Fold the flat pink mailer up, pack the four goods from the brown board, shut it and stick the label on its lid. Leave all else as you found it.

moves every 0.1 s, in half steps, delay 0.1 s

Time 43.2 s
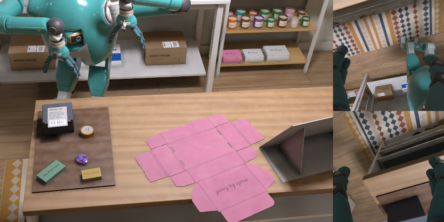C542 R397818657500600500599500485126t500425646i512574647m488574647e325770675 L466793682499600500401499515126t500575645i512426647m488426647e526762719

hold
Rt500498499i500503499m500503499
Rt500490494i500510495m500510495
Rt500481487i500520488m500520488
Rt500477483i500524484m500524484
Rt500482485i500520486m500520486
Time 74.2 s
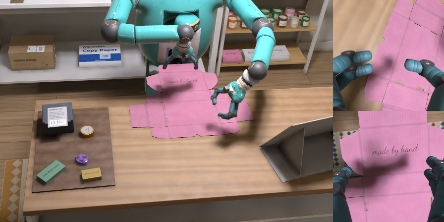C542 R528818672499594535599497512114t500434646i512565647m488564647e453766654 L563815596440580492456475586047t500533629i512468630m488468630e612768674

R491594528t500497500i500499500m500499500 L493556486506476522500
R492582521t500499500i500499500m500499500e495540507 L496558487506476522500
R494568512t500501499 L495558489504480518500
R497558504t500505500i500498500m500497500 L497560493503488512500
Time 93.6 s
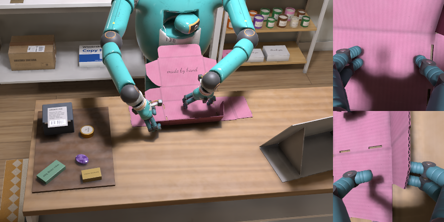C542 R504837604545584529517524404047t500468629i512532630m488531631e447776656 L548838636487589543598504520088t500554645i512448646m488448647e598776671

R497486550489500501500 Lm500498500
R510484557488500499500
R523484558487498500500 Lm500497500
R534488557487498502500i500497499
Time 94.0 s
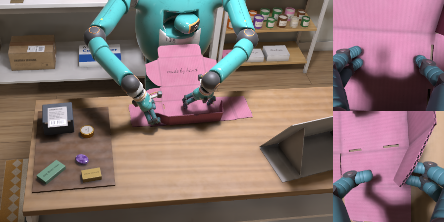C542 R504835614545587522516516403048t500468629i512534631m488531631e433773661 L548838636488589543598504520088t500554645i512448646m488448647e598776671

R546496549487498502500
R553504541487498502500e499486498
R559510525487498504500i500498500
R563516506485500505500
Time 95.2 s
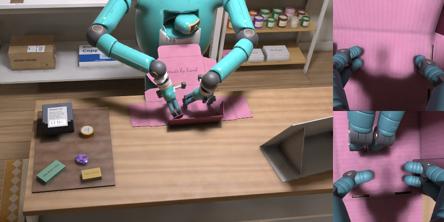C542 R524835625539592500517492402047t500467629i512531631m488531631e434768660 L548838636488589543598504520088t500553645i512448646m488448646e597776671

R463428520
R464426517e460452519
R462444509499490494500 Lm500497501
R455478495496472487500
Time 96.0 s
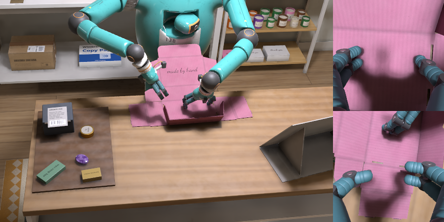C542 R506818627552585507542481411047t500467629i512532631m488531631e416765670 L548838636488589543598504520088t500553645i512448646m488448646e598776671

R448508485490456478500
R447510486490454478500
R455514504490454478500 Lm500498501
R470526534490456478500
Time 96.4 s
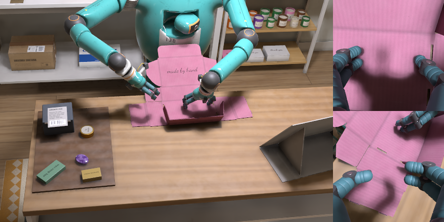C542 R495819625561577519564466431047t500467629i512532631m488531631e412771673 L548838636488589543598504520088t500553645i512448646m488448647e598776671

R479532559490456478500e475524527
R484534568490456478500e475522527
R484536568490456478500e479524526
R482538569490456478500
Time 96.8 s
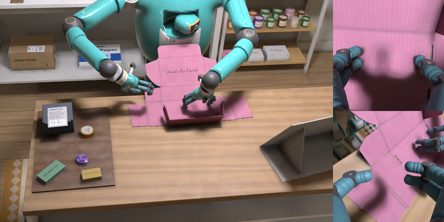C542 R490825639565569533575450457047t500467629i512532631m488531631e407777679 L548838636488589543598504520088t500553645i512448646m488448647e598776671

R493540561491462482500
R517550545494472487500
R525544526497484493500
R515524508
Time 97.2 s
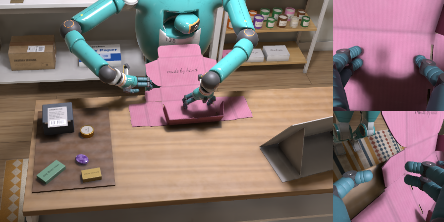C542 R491834651563564544576439480047t500467629i512532631m488531631e407784681 L548838636488589543598504520088t500553645i512448646m488448647e598776671

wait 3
Rt500499500
R502504495
hold
hold
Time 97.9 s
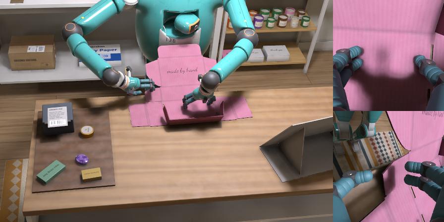C542 R492836652563564545576439480047t500467629i512532631m488531631e407784681 L548838636488589543598504520088t500553646i512448646m488448647e598776671

hold
R529504500t500499501
R556502502
R559492494498496505500 Lm500497501
R545480478496494511500
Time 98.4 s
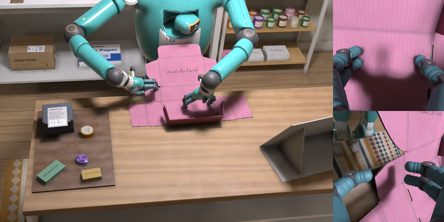C542 R499835652562564545577439481048t500467630i512532631m488531631e412785677 L548838636488589543598504520088t500553646i512448646m488448647e598776671

R536468463493492517500
R535466457491488522500e556464446
R546470467491486527500t500501499e568460443
R560478482490486529500e576464446
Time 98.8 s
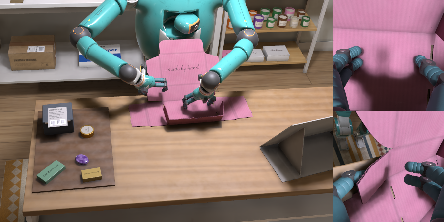C542 R506829646549575545586450490049t500466630i512532631m488531631e424779666 L548838636488589543598504520088t500553646i512448646m488448647e598776671

R566490504489486528500t500502499e576474455
R568502521492488526500e574482465
R565518529495490522500
R558534530496492520500
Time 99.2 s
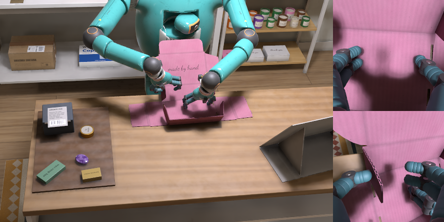C542 R520828648528585543595468502048t500466629i512532631m488531631e440775658 L548838636488589543598504520088t500553646i512448646m488448647e598776671

R546550527498492519500t500502500 Lm500497500
R537554522497492517500t500502500
R521538512
R505512502
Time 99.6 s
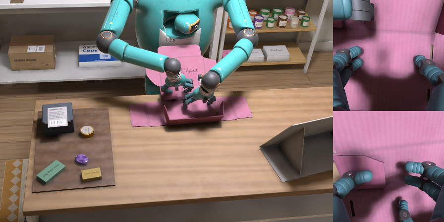C542 R529837654514589543598481508046t500468629i512532631m488531631e451778656 L548838636488589543598504520088t500553646i512448646m488448646e597776671

R491480491498504492500t500500501
R484452485499506483500
R475436481499508479500t500499501
R470434479498510477500t500499501e433476517
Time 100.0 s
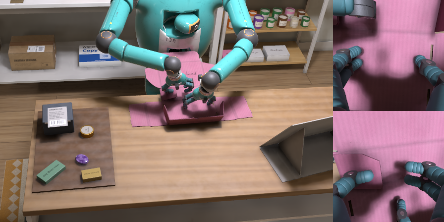C542 R527831652522589541596473506046t500468630i512532631m488532631e443775657 L548838636488589543598504519088t500553646i512448646m488448646e597776671

R464432475499510474500t500499500e428476521 Lm500498501
R458434473501512473500e427482528
R450458470510526480500e428494534
R442484466518542487500
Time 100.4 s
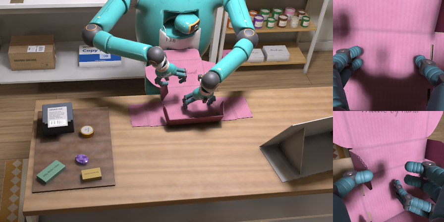C542 R519816648542583537590456497047t500467630i512532631m488532631e427771663 L548838636488589543598504519088t500553646i512448646m488448646e597776671

R435502462522550490500
R434502463523550491500
R433502466523550491500
R435502467523552491500
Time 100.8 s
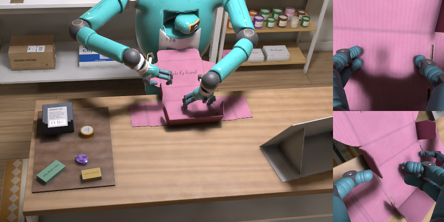C542 R506815640560574531578454459047t500467630i512532631m488532631e413772673 L548838636488589543598504520088t500553646i512448646m488448646e597776671

R443514469523552491500
R455524475522550490500e455500546
R465534481522550490500
R469538486523550491500
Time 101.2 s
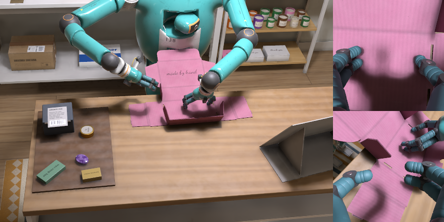C542 R495818634574565516553458426047t500467630i512532631m488532631e403772683 L548838636488589543598504520088t500553646i512448646m488448646e597776671

R470542488523550491500 Lm500498501
R470542488520550491500
R470542488520550491500
R472544491521548492500
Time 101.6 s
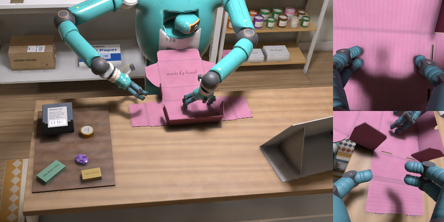C542 R488826632581559497519470407047t500467630i512532631m488532631e396774692 L548838636488589543598504520088t500553646i512448646m488448646e597776671

R488560497517536494500e489510519
R504572498511524495500
R508552498
hold
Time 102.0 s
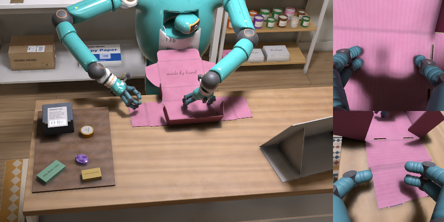C542 R486839631581556484494480402047t500467630i512532631m488532631e395778695 L548838636488589543598504520088t500553646i512448646m488448646e598776671

hold
R501502497501500502500
hold
hold
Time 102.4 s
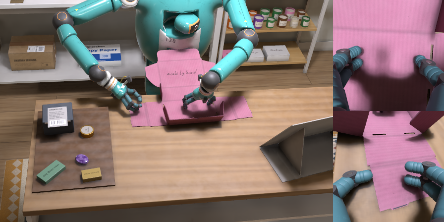C542 R486839631581556484494480402047t500467630i512532631m488532631e396778695 L548838636488589543598504520088t500553646i512448646m488448647e598776671

Rm500501500
Rt500491504i500509505m500509505
Rt500468509i500533511m500532511
Rt500445503i500556504m500556504
Rt500445493i500558493m500558493
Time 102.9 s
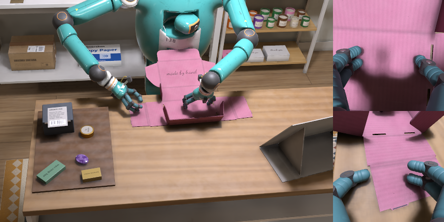C542 R486839631581556483494480402083t500451637i512551640m488551640e396777695 L548838636488589543598504520088t500553646i512448646m488448647e598776671

Rt500455487i500538489m500538489
Rt500472487i500518491m500517492 Lm500498501
Rt500483489i500507495m500508495
Rt500495495m500504497
